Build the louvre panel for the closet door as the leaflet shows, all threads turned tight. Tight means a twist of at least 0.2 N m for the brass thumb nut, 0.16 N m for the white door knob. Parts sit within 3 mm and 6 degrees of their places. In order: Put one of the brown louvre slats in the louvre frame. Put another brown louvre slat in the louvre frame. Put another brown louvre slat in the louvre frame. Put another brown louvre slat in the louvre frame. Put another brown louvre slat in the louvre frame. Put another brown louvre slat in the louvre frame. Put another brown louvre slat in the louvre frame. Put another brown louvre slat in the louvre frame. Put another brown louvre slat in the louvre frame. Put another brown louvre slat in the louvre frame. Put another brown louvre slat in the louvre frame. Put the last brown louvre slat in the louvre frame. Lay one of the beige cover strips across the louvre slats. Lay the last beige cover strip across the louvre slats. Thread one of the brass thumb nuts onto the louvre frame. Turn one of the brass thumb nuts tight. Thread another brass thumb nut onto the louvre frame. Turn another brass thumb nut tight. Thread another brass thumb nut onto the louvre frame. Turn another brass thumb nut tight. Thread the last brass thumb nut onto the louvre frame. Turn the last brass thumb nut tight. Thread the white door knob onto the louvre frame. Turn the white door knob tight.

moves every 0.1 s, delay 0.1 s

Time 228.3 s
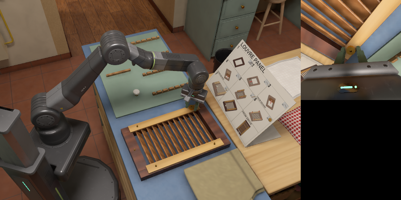C550 R549766465499600500409500542033e465669460

hold
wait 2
R498483501500499500500
R497468505500496500509
R492468519501484499500
R486481535501471500500
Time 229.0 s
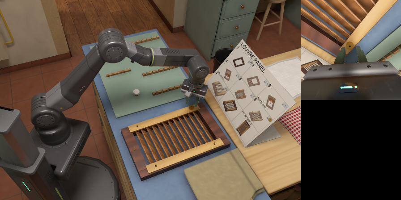C550 R549757467500600500407500537033e463666460

R481493546500462500500
R480501549500459500500
R480503550500458500500
R480503550500458500500
R480503550500458500500
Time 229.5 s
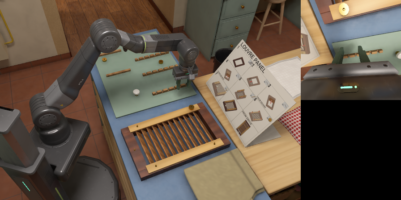C550 R539756492500600499406499465042e456663470

R479503549501458500500
R480503549501458501500
R480503549500458501500
R480504550500457500500
R479503550501457500500
